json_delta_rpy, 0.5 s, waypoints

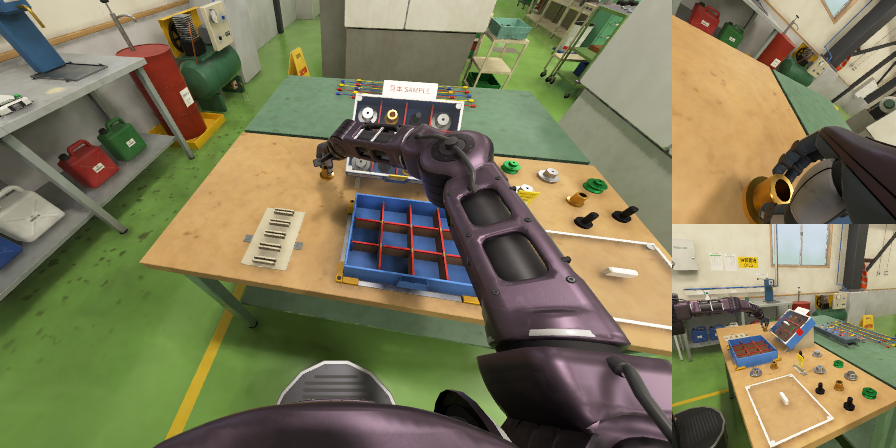R 693 30 85, 13 1 -99, 88 46 12, 26, tips 13 20 104, 20 58 105, 5 59 105, -8 35 48, -18 35 43. Base. Head 0 52. Camera 128 0 528, 61 0 -79, 0 -100 0

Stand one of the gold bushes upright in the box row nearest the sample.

{"arm": {"position": {"x": -89.3, "y": -79.3, "z": 26.9}, "rotation": {"roll": 0.0, "pitch": 0.0, "yaw": 5.9}, "grip": 0.13, "thumb": {"thumb_x": 0.9, "thumb_y": 18.0, "thumb_z": -5.0}, "index": {"index_x": -1.0, "index_y": -7.0, "index_z": -2.0}, "middle": {"middle_x": 0.0, "middle_y": -10.0, "middle_z": -3.0}, "ring": {"ring_x": 0.0, "ring_y": 1.0, "ring_z": -1.0}, "little": {"little_x": 0.6, "little_y": -0.8, "little_z": 0.5}}, "base": {"forward": -0.2, "left": 0.0, "turn_left": 0.0}, "head": {"pan": 0.0, "tilt": -0.1}}
